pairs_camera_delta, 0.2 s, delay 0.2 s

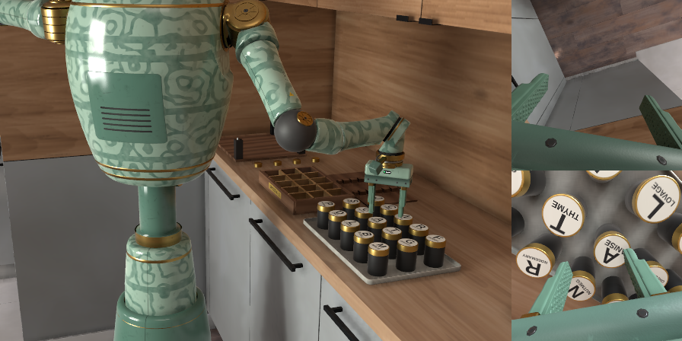R 329 99 1606, -1 95 30, -93 -11 35, 62. L -533 -333 2078, -1 95 30, -98 -7 19, 110. Base. Camera 674, 1 -95 -30

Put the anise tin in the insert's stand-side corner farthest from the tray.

R: position x=-5 y=-1 z=+1 rotation rx=-0.1 ry=-0.4 rz=-0.4 | L: position x=+0 y=+0 z=+0 | base forward=+0 left=+0 turn_left=+0.0
